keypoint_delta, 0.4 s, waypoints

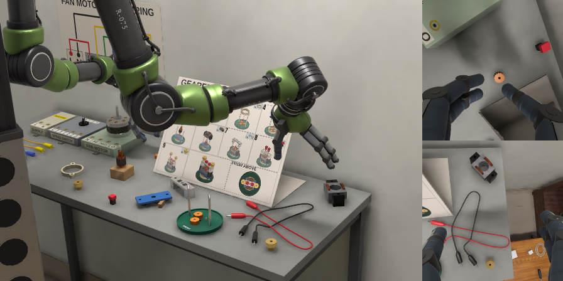R 196 674 1459, 30 94 17, 79 -14 -59, 126, tips 0 -75 146, 12 74 147, -12 74 147. L -212 776 1883, 6 100 4, 95 -7 31, 25, tips 0 22 145, 12 -20 146, -12 -20 147. Base. Camera 855, -1 39 92, 100 4 0

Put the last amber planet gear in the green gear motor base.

R500500500 L531552506478503494494497480t500500500i500500500m500500500
